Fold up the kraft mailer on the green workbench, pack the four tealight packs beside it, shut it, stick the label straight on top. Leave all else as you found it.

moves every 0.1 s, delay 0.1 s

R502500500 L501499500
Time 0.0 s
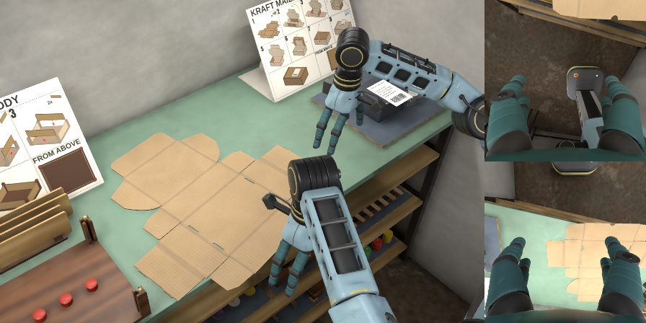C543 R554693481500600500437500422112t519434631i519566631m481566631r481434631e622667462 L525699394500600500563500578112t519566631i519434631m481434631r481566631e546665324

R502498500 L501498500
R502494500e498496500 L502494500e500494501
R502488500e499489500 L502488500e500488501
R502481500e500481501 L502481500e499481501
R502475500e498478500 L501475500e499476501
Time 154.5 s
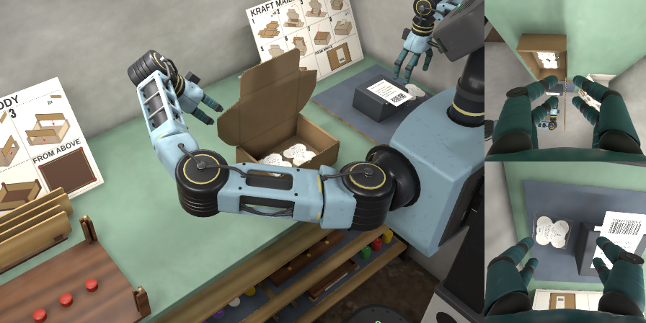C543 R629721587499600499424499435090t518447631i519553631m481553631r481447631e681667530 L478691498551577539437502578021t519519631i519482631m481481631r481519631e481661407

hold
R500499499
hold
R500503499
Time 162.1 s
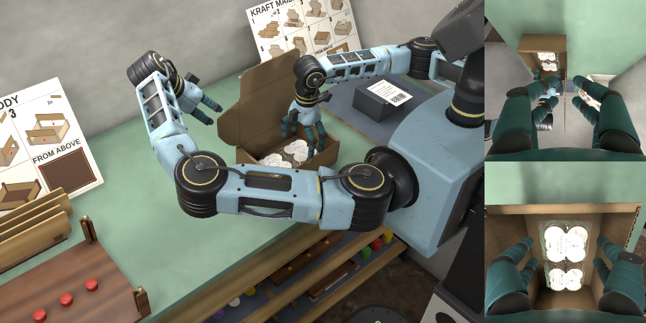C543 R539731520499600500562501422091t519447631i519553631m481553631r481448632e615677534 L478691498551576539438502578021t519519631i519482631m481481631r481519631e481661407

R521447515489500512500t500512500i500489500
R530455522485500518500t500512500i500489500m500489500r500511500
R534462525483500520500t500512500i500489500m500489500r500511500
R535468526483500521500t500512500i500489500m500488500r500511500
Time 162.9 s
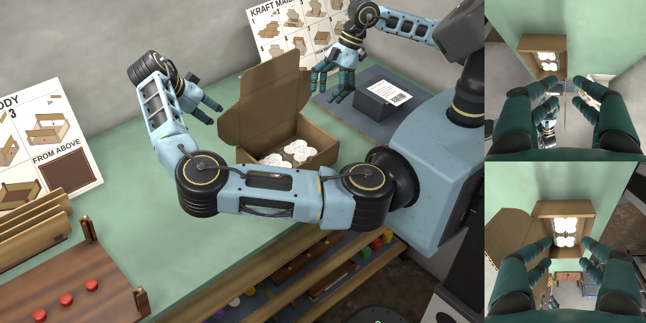C543 R555701533462588470562500422038t519475631i519529632m481529631r481471632e649674540 L478691498551576539438502578021t519519631i519482631m481481631r481519631e481661407

R509475525482500522500t500501500i500498499m500498499r500502499
R504476525482500522500t500506499i500494498m500494498r500507498
R500477524482500522500t500501500i500499500m500499500r500502500
R498478523482500522500t500504499i500492498m500492498r500508498
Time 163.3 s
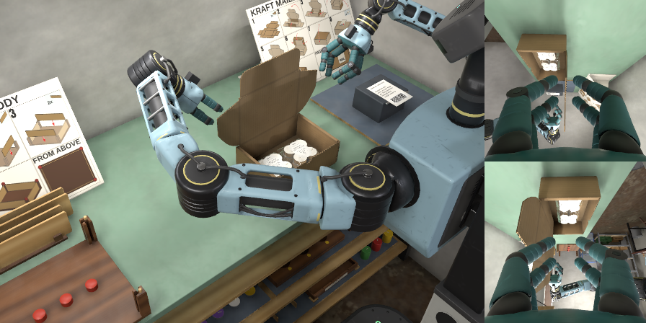C543 R558692540444569455562500422028t519478631i519523631m481523631r481477631e658677538 L478691498551576539437502578021t519519631i519482631m481481631r481519631e481661407

R496479523482500522500t500498501i500500501m500500501r500499501
R491481522483501522500
R484484519484501521500t500498500m500503501r500497501
R474492510488501515500
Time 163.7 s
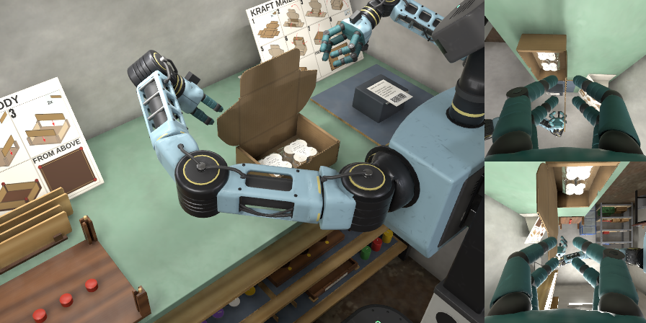C543 R556683549428537442562499422023t519480631i519519631m481519631r481481631e656682537 L478691498551577539437502578021t519519631i519482631m481481631r481519631e481661407

R468500502493500508500
R474503497
hold
hold
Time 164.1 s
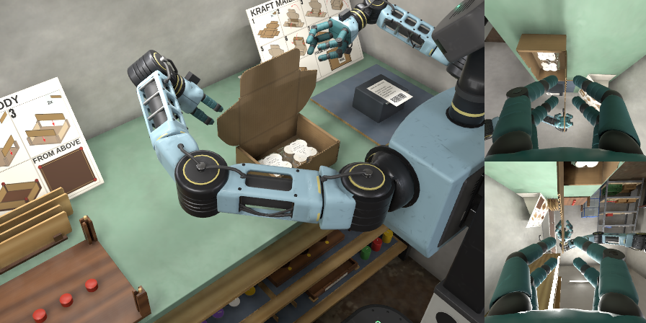C543 R548681552424521439563499422025t519479631i519520631m481520631r481480631e646685538 L478691498551577539437502578021t519519631i519482631m481481631r481519631e481661407

hold
hold
R488500490 L508511506
R476500481 L516523512
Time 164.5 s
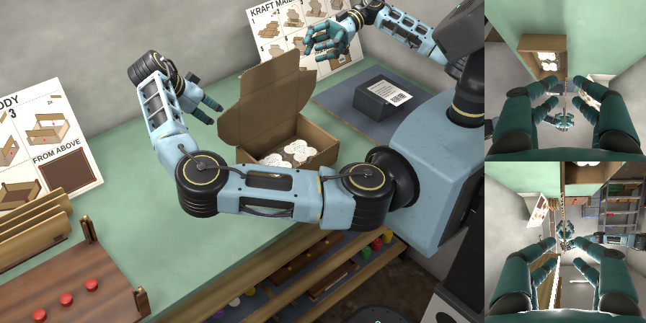C543 R546681552424521439562499422025t519479631i519520631m481521631r481480631e646686538 L478691498551577539437502578021t519519631i519482631m481481631r481519631e481661407

R467499474 L521532516
R467499473 L521532515
R475499479 L517524511501500501500
R486499487 L511514506
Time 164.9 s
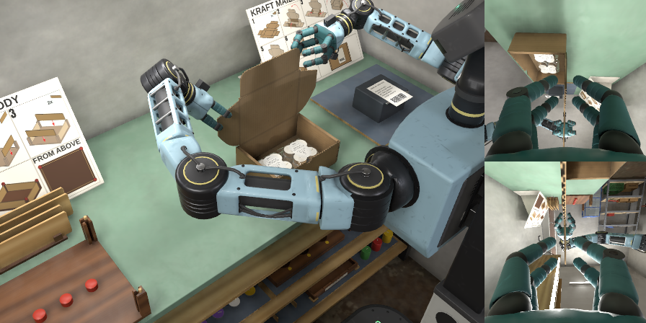C543 R537682546424521439563499422025t519479631i519520631m481521631r481480631e641687537 L483699502551577539438502578021t519519631i519482631m481481631r481519631e481664409

R495499493 L506505502
L503501500500500500500
hold
Rt500504500i500494500m500495500r500506500 L501500500t500495500i500504500m500505500r500496500
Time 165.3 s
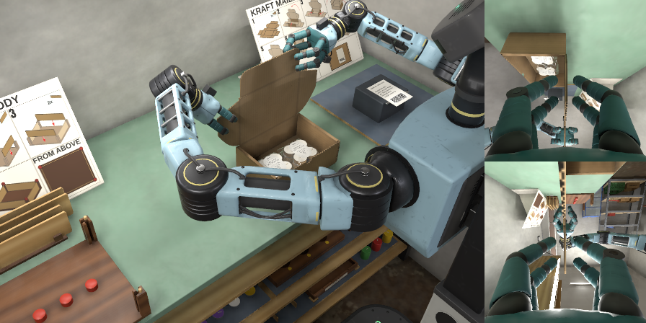C543 R532681541424521439562499422025t519479631i519520631m481521631r481480631e639687537 L487704505551577539438501578021t519519631i519482631m481481631r481519631e481666409

hold
Rt500504501i500494500m500495500r500506500 Lt500495500i500504500m500505500r500496500
Rt500504501i500494500m500495500r500506500 L501499499t500495500i500504500m500505500r500496500
Rt500505500i500494500m500495500r500506500 Lt500495500i500504500m500505500r500496500
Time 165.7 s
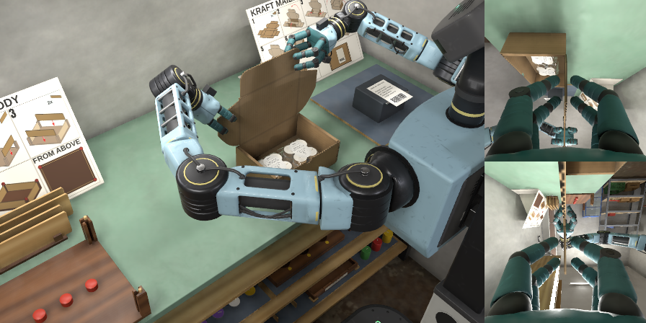C543 R532682541424521439562499422017t519483631i519516631m481517631r481484631e639687537 L487704505551577539438502578014t519515631i519484631m481485631r481516631e481666410

Rt500506500i500494500m500495500r500506500 Lt500495500i500504500m500505500r500496500
Rt500506500i500494500m500495500r500506500 Lt500495500i500504500m500505500r500496500
Rt500506500i500494500m500495500r500506500 Lt500495500i500504500m500505500r500496500
Rt500506500i500499500m500495500r500501500 Lt500499500i500504500m500501500r500496500
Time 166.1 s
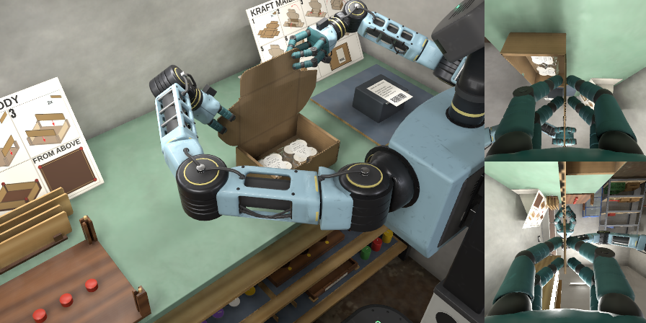C543 R532682541424521439562499422004t519489631i519509631m481511631r481491631e639687537 L487704505551577539438502578004t519509631i519489631m481490631r481512631e481666410

Rt500501499m500495500 Li500502500m500500499r500496500
Rt500508496i500486494m500489495r500513494 Lt500501499i500499500m500500499r500496500
Rt500515491i500474485m500478487r500525485 Lt500495498i500506498m500507497r500495498
Rt500521488i500468478m500471480r500533478 Lt500487494i500518491m500519491r500485492
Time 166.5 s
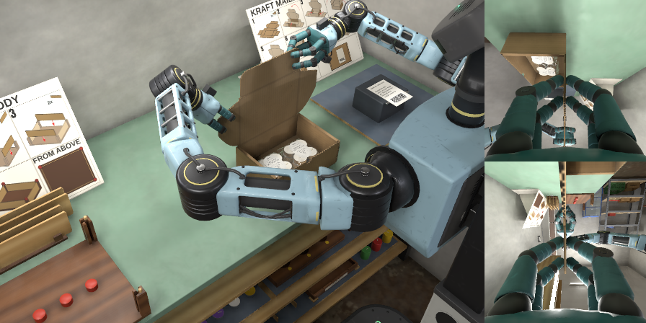C543 R532682541424521439562499422000t519492631i519508632m481508632r481492632e639687537 L487704505551577539438502578001t519508631i519491631m481491631r481508631e481666410

Ri500469479 Lt500481489i500528483m500529483r500474483
R502499499501500502500r500531479 Lt500480489i500530481m500531481r500472481
R504500495510500509500 Lt500480489m500530481
R508501491521500517500
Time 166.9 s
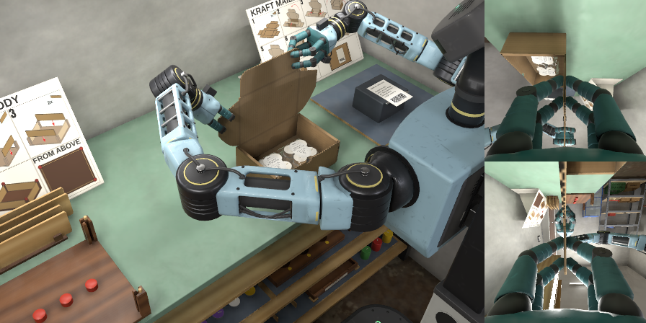C543 R532682541424521439562499422000t519493630i519506631m481506631r481494631e639687537 L487704505551577539438502578000t519506630i519493631m481493631r481506630e481666410

R510502488528500522500
R511504488530500524500
R510506489531500525500
R509508489532500525500
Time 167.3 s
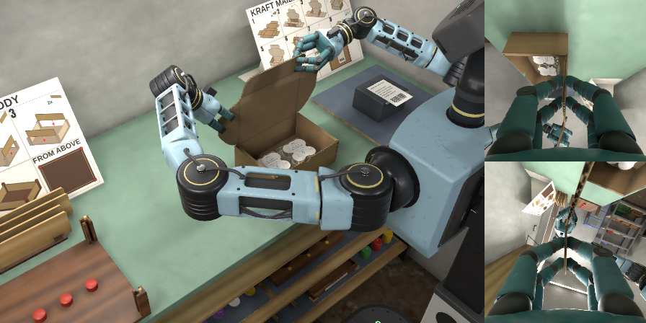C543 R535682537418519446557541428000t519494630i519507631m481506630r481493631e646691535 L487704505551577539438501578000t519506630i519493631m481493631r481506630e481666410

R509510490532500525500
R508512491532500525500
R507513492531500525500
R506514493531500525500
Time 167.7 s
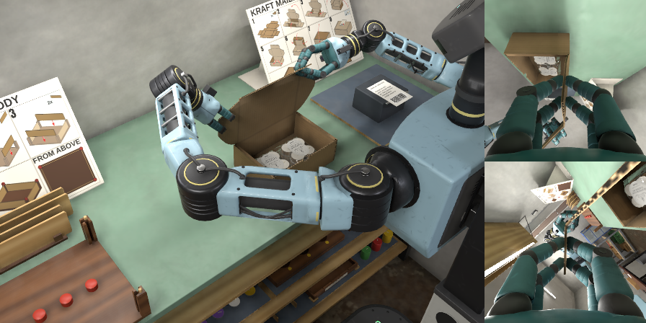C543 R537686534413513452538579452000t519494630i519507631m481506630r481493631e652698531 L487704505551577539438501578000t519506630i519493631m481493631r481506630e481666410

R505515495531500525500
R504516496532500525500
R502516498532500525500
R501516499532500525500
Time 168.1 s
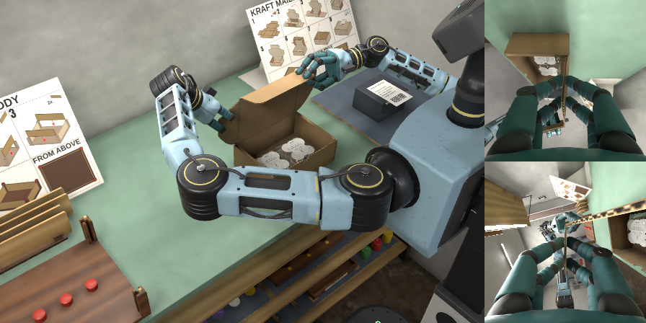C543 R538690533411503455510599487000t519494630i519507631m481506630r481493631e655706525 L487704505551577539438501578000t519506630i519493631m481493631r481506630e481666410

R500516500531500525500
R499515501528500522500
R500506501511500509500
R501497500493500494500 Lt500481489i500529481m500530480r500474483
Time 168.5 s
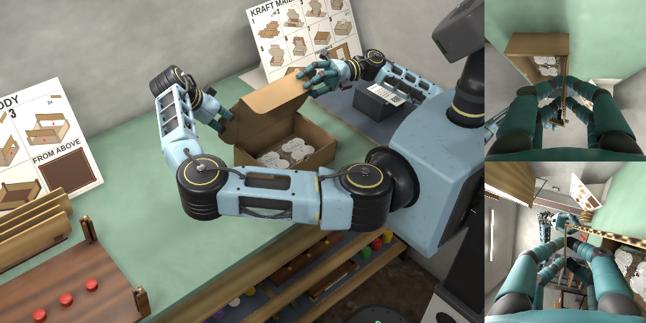C543 R538695533411494455482596522000t519494630i519507631m481506630r481493631e651714518 L487704505551577539438501578000t519505630i519493631m481493631r481506630e481666410

R502490499479500484500
R502487498474500480500
R501487499473500479500t500518490
R500487500473500478500
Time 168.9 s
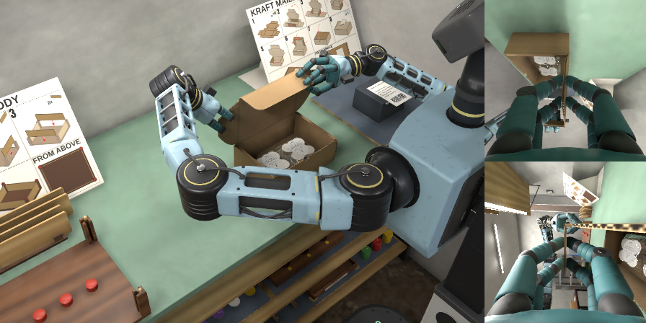C543 R538692533411500455500600500000t519494630i519507631m481506630r481493631e653711521 L487704505551577539438501578000t519505630i519493631m481493631r481506630e481666410

R500487502473500478500
R500487502475500480500t500514493i500475485m500479487r500524486
R500491501483500486500t500505498i500491496m500492496r500509496
Rt500499500i500501500m500501500r500499500
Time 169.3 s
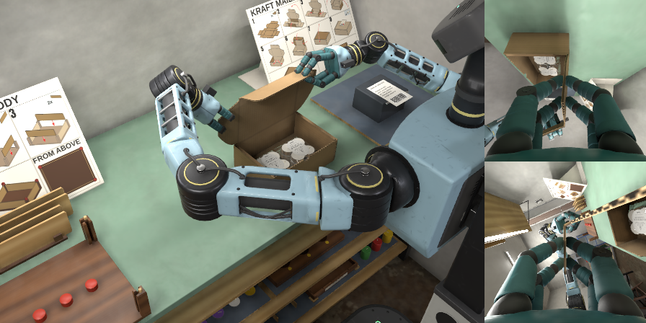C543 R538688533412508454525592468000t519493631i519506631m481507631r481493631e654703527 L487704505551577539438501578000t519505630i519493631m481493631r481506630e481666410

Rt500497500i500503500m500503500r500497500
Rt500496500i500505500m500504500r500495500
R501499499t500485500i500517499m500515500r500484499
Ri500514499m500513500r500483499
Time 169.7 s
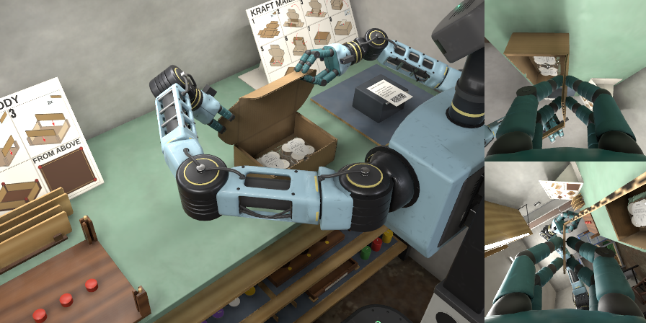C543 R538688533412509454528589465006t519489631i519511632m481511631r481489632e654702528 L487704505551577539438501578000t519505630i519493631m481493631r481506630e481666410

Rt500491500r500488499
Ri500503500r500497500
Rr500501500
hold
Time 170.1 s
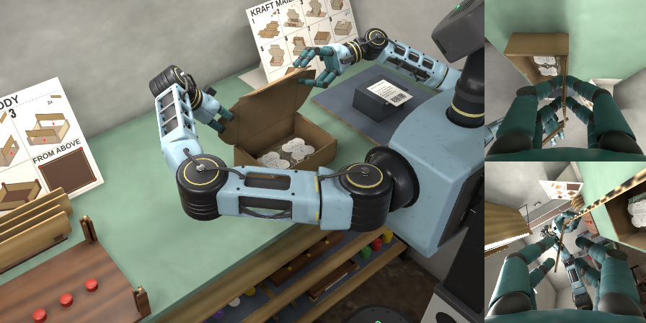C543 R538688533412509454528589465029t519477631i519523631m481522631r481476631e654702528 L487704505551577539438502578000t519505630i519493631m481493631r481506630e481666410

Lm500531479
Rr500501500
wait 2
R519499514499500499500t500502500i500497500m500498500r500502500
R536499528497501497500t500505499i500492498m500492498r500508498
R543498536495503491500t500502500i500497500m500498500r500502500
R538497533493505484500t500505499i500493498m500493498r500508498
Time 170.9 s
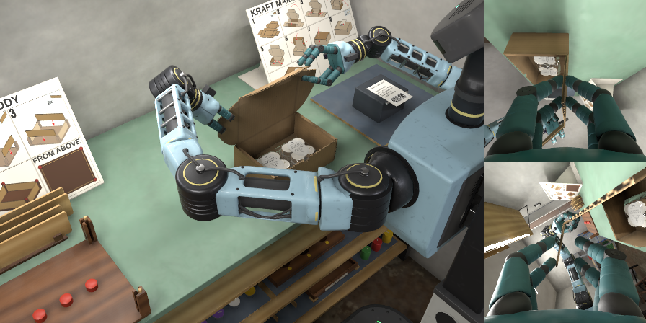C543 R543688538412510454529588464025t519479631i519520631m481520631r481479631e658700528 L486704505551577539438502578000t519505630i519493631m481493631r481506630e481666410

R528497527491507479500t500509497i500487496m500488496r500513496
R520497522491508476500t500499501i500501501m500502501r500499501
R515498519491508474500t500497501i500505502m500505502
R513498518491509474500
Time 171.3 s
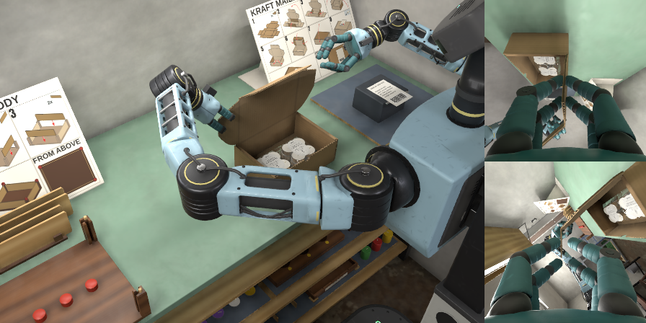C543 R554687548413525459544576452009t519486629i519511629m481512628r481488629e665692531 L487704505551577539438502578000t519505630i519493631m481493631r481506630e481666410

R509500516491509474500
R505503513491509474500i500502500
R499506509491509474500
R495508507491509474500
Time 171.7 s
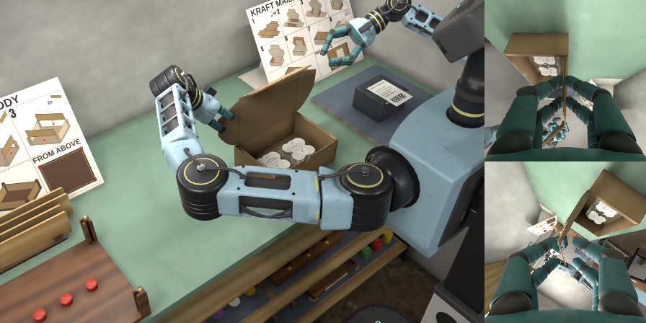C543 R558688555420548463560552439021t519481631i519518631m481519631r481481631e663683535 L487704505551577539438502578000t519505630i519493631m481493631r481506630e481666410

R492509505491509474500
R490511504491509474500 Li500529480m500531478r500475484
R487516501492508475500
R484521498493507478500
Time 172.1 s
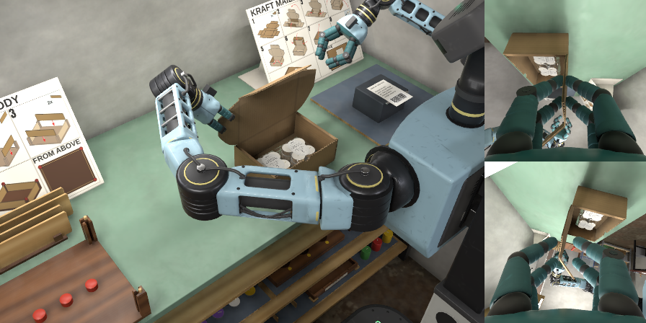C543 R556692557433565464565528429022t519481631i519519631m481519631r481481631e654679539 L487704505551577539438502578000t519505630i519493631m481493631r481506630e481666410

R482525493496505486500
R482526489
R486521489
R491513491t500504500i500495500m500495500r500505500
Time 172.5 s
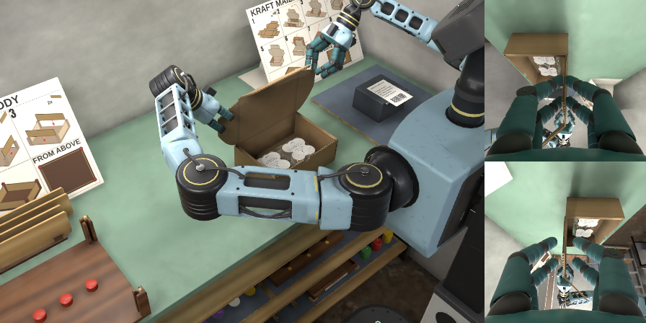C543 R549701556447576463563506422022t519481631i519519631m481519631r481481631e644678540 L487704505551577539438502578000t519505630i519493631m481493631r481506630e481666410

R496506495
Rt500504500r500505500
R501500499t500504500i500495500m500495500r500505500
Rt500504500i500495500m500495500r500505500
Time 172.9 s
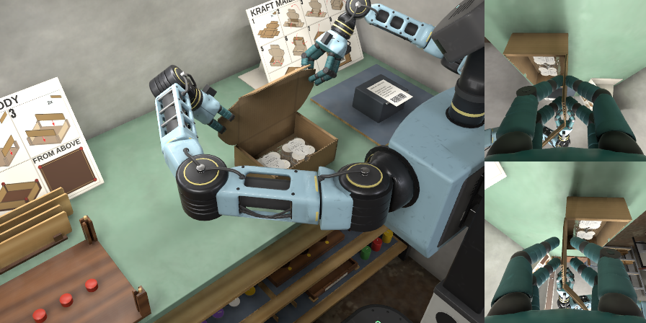C543 R547704554447576463563506422014t519485631i519515631m481515631r481485631e643680540 L487704505551577539438502578000t519505630i519493631m481493631r481506630e481666410

Rt500504500r500505500
Rt500504500i500495500m500495500r500505500
Rt500504500i500495500m500495500r500500499
Rt500504500i500495500m500495500r500499499
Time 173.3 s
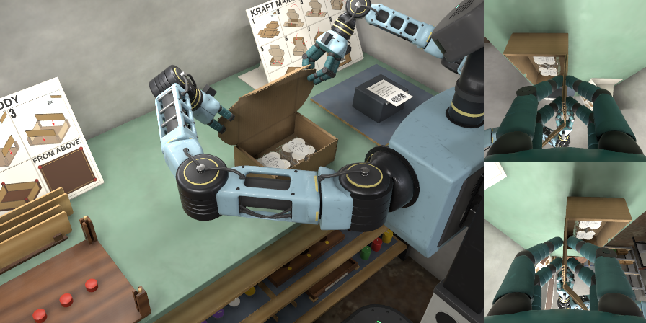C543 R547704554447576463563506422004t519490631i519510631m481510631r481490631e643680540 L487704505551577539438502578000t519505630i519493631m481493631r481506630e481666410

Rt500502500i500501500m500496500r500499500
Rt500503498i500494497m500495497r500508497
Rt500507496i500488494m500490494r500514495
Rt500510495i500483492m500486492r500518493
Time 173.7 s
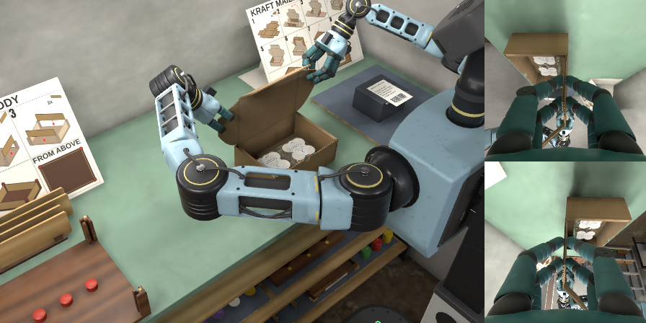C543 R547704554447576463563506422000t519492631i519508631m481506631r481490631e643680540 L487704505551577539438502578000t519505630i519493631m481493631r481506630e481666410

Rr500516493
Ri500485492
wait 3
R504500495500510500500 L504500496502489501500t500483491i500528482m500529480r500477487
R506500491499521501500 L508500492504479503500t500485493i500525485m500526483r500481490
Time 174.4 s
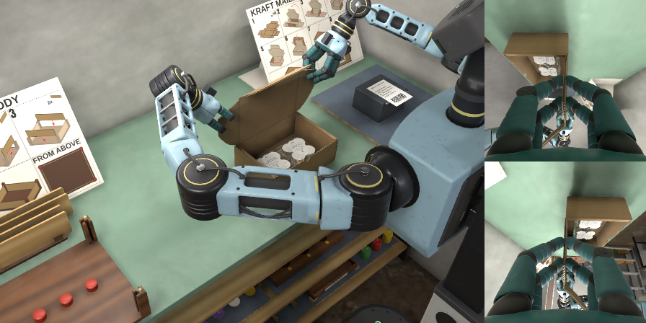C543 R547704554447576463563506422000t519493630i519507631m481506630r481492631e643680540 L487704505551577539438502578000t519505630i519493631m481493631r481506630e481666410

R509500486499529501500 L511500489505471503500t500487493i500522487m500524485r500483491
R508500484499530502500 L513500488505470503500t500487494i500520488m500522486r500484492
R506501485499530502500 L513501491504469501500t500488495i500519490m500521488r500485493
R504501485498530502500 L514501493502469499500t500488495i500517491m500520489r500486494
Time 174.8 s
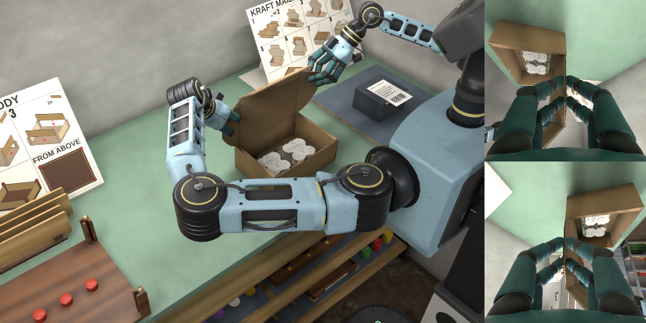C543 R549705551437576480537506407000t519492630i519506630m481507630r481493630e654680538 L489705503534576556418495556000t519506631i519493630m481494630r481507631e480665396

R502500484496531502500t500509496i500487494r500513494 L516501494502469497500m500519489r500487493
R501500484495530502500 L517501495501470495500t500488495i500515492r500486493
R499501484492530503500 L517501497501470492500m500518490
R497501483489529503500 L517501500502471489500t500489495
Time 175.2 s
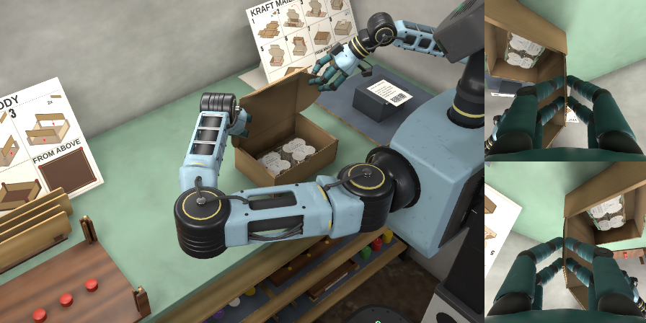C543 R550705547433574500505505400000t519492630i519506630m481507631r481493630e661680537 L493705501514574565404495526000t519507631i519493630m481494630r481507631e482664388

R495501483486527505500 L518501502503472486500r500487494
R493501484485526507500i500488494m500484492 L518501503505474484500
R492501486485525510500 L517501505507474483500
R491501486486525512500 L516501506509475483500e499503507
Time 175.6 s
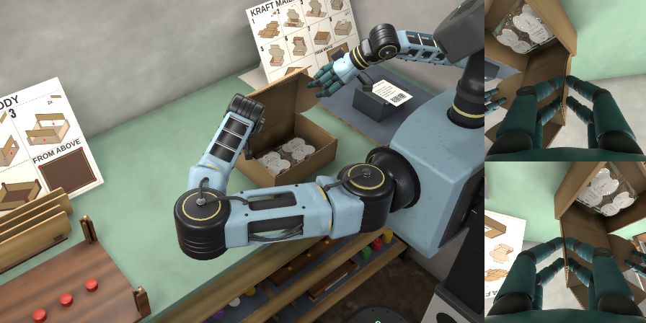C543 R549705541432572514471491405000t519492630i519506630m481507631r481493630e661682536 L498705500500572569401508491000t519506631i519493630m481493631r481507631e481664388

R490500487487525513500 L516501508510475484500e499507511
R490500489488522513500 L514501508510478486500e499510512
R497500496494506506500 L505500503505494493500r500489495e500506500
R505500504502488498500i500485492r500512494 L495500496498512502500e501499489
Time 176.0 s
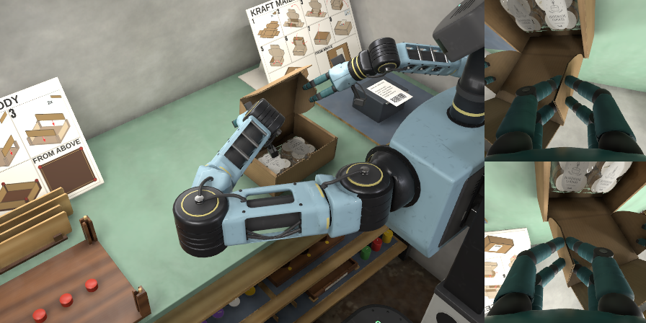C543 R545705537428565526444468423000t519493630i519507631m481508631r481494630e658687535 L504705503489565575413531461000t519506630i519492631m481492631r481507630e481666391

R510499510507474493500 L488499492494525508500
R511498513508470492500 L485499492494530509500
R510498515508468493500m500482490 L483499494495532509500
R508498514508470494500t500506498i500488494m500486493r500509496 L483499495496530508500t500493497i500514493m500515492r500492496
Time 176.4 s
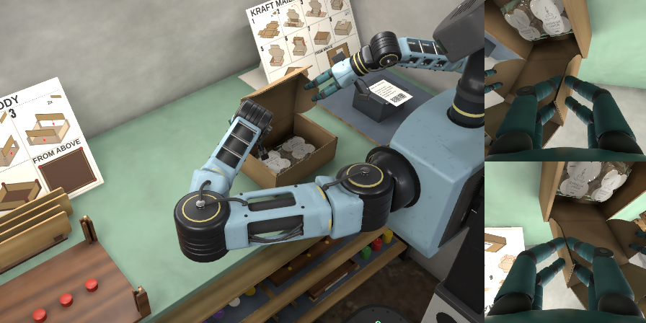C543 R547706538427567516457473414000t519493630i519507631m481508631r481493630e662683536 L502705502499567574407526475000t519506630i519491631m481492631r481507630e482665387

R505498510506479497500t500502499i500496498m500495498r500503499 L488499497498521506500t500498499i500505498m500505498r500497499
R502499504503489499500t500499500i500501500m500501500r500499500 Lt500501500i500499500m500499500r500501500
R501499500t500497500i500503500m500504500r500497500 L499499499500503501500t500503500i500496500m500497500r500504500
Rt500495500i500505500m500505500r500495500 Lt500505500i500495500m500495500r500505500
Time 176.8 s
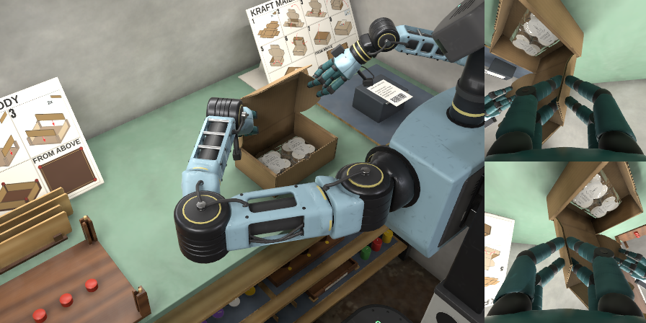C543 R549705543429571498486483402000t519492630i519508631m481508631r481492631e663681536 L497705500516571568402517506000t519507631i519491631m481491632r481507630e482665386

Rt500486500i500514499m500513499r500487500 Lt500515500i500487499m500487499r500514500
Rt500488501i500511500m500511500r500487500 Li500490500m500489500r500511501
Rt500492501m500507500r500492500 L501500499t500508501m500493500
Lt500502500i500498500m500498500
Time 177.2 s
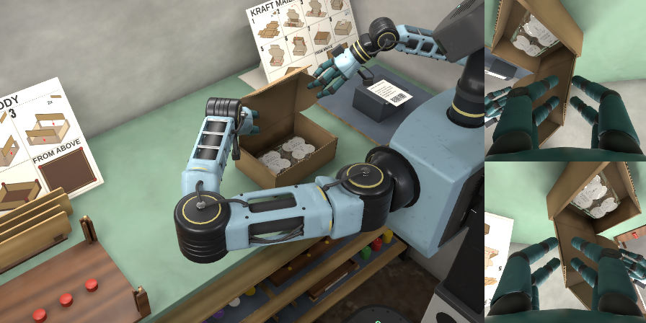C543 R549705542430571497487483402022t519480630i519519631m481518631r481482631e663681536 L497705500517571568402517506022t519519631i519481631m481481631r481518631e482665386

hold
Lr500501500
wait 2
R515487501501499501500t500496500i500504500m500505500r500496500 L496487486501503501500t500504501i500496500m500496500r500504500
R528476503503496502500 L492475475502506503500
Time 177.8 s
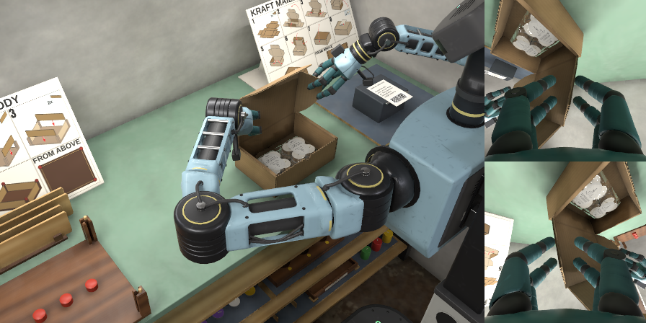C543 R549705542430571497487483402027t519478631i519521631m481521631r481479631e663681536 L497705500516571568402517506026t519521631i519479631m481479631r481521631e482665386

R533473507506489502500t500498500 L487472472504513506500t500503500r500504500
R528480510509481501500 L484480479504520509500r500502500
R516491515511475501500e505494499 L481491490504526511500
R507499519512472501500 L480500498503528511500
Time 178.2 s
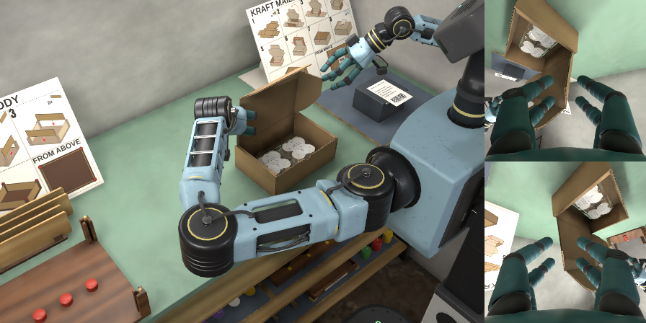C543 R557698544429570496494488401034t519475631i519524631m481525631r481475631e671676534 L494698493520570569402512516033t519525631i519475631m481475631r481524631e484663378

R502504519513471500500 L481503502503529512500
R502504518513471500500 L483504502503529512500
R502504516513472500500 L485504502503529513500
R500504514513472501500 L486504504503528513500
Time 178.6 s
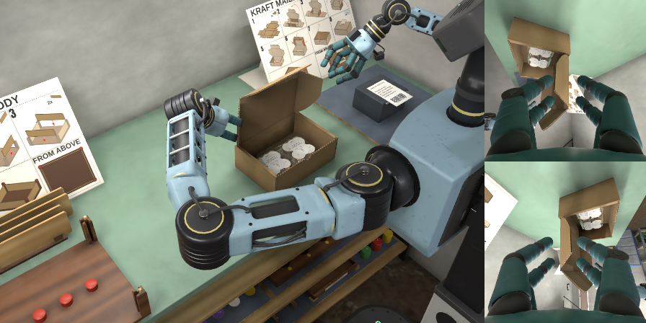C543 R560698551433572480532504405034t519475631i519525631m481525631r481475631e667677535 L487698492534572561415496553034t519525631i519475631m481475631r481525631e483664383

R496505512513471501500 L490506507503528513500
R491507509513471500500 L493507511503528513500
R488508507514471500500 L496507513503528513500e497500535
R486508505514472500500 L498507514503528513500e498499538
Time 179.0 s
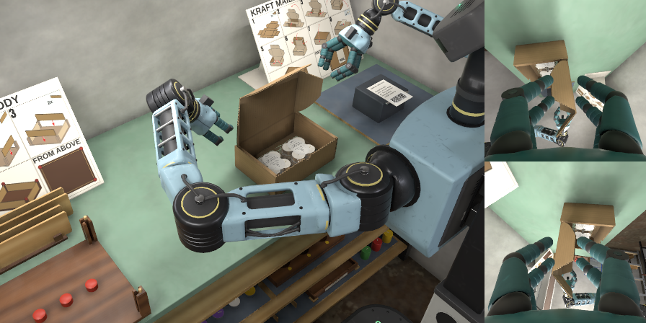C543 R560700555440574470560517421034t519475631i519525631m481525631r481475631e657678538 L483700494542575551437483576034t519525631i519475631m481475631r481525631e481665393

R486508504514472500500 L499507515503528513500e500498539
R487507503513474500500 L500507514503527512500
R491504502509482500500 L500505510502519509500
L501502504
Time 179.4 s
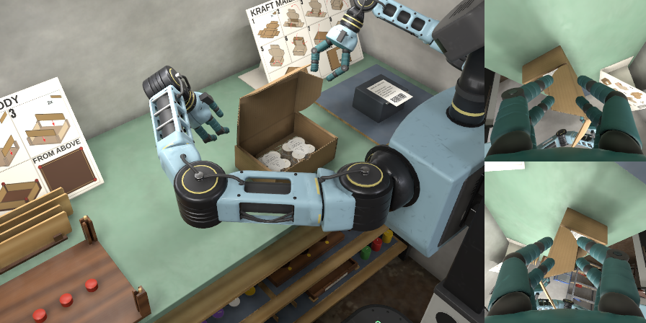C543 R555703557452580463583527451034t519475631i519525631m481525631r481475631e644677540 L482703499546580539470473592034t519525631i519475631m481475631r481525631e481665406

hold
hold
hold
R491500493499499499500 L510499506499499499500
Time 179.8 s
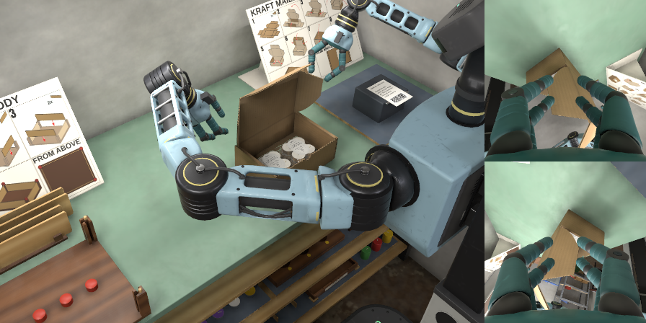C543 R553704558457582463588530462034t519475631i519525631m481525631r481475631e642677540 L482704500546582534483471594034t519525631i519475631m481475631r481525631e481665409

R482500487498498499500 L519499512498498498500
R476499483498498498500 L525499516498498498500
R477498482498498499500 L525499516
R479498482 L523499516499499499500
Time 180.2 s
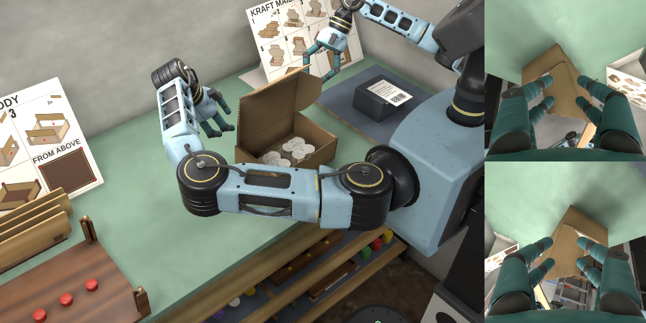C543 R548704554458582460589527463034t519475631i519525631m481525631r481475631e637677540 L487704504547582533481473594034t519525631i519475631m481475631r481525631e481665412

R482500482501500501500 L522499514501499500500
R490502481506500505500m500499500 L522502506505500504500
R500505478510500509500 L522505497510500509500m500501499
R509508477513500511500 L521508488513500511500
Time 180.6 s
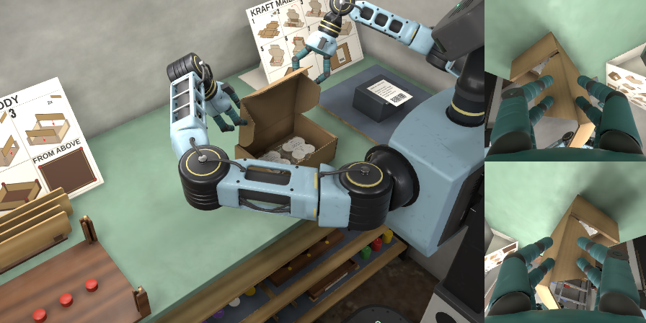C543 R541704549458582461589529465034t519475631i519525631m481526631r481475631e633677539 L494704509546582534481472594034t519525631i519475631m481474632r481525631e482665414

R514510478513501512500r500500501 L520510483514500511500m500502499
R516513479513500512500m500498500 L518513481514500511500
R516515481512500511500 L517515481513500510500m500502500
R515517482512500510500r500502500 L515517482512500510500
